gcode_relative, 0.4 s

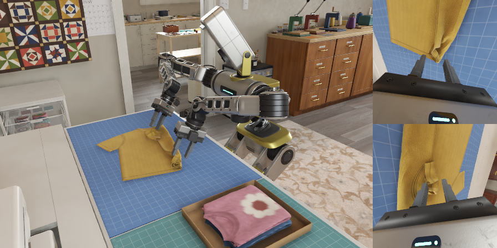R 408 -168 822, 60 22 -77, 72 26 64, 35. L 428 125 823, 41 -10 -90, -88 20 -43, 44. Base. Camera 865 993 1395, -43 -80 -42, -87 49 -3

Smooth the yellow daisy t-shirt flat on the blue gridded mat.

T1 G91 G1 X9.1 Y-14.7 Z4.2 A0.0 B0.0 C9.5 S34.9
T2 G91 G1 X1.9 Y-0.1 Z-4.4
